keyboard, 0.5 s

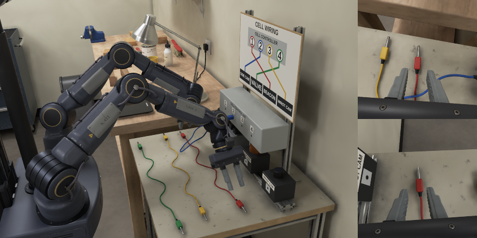R 153 733 950, 26 82 -52, -93 7 -36, 31. L -10 722 1376, -18 86 48, 94 0 35, 31. Base. Camera 801, -2 45 89, 100 5 0

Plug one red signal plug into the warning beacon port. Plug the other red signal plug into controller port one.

R> d6 f25 s15 e1 L> a5 f32 w17
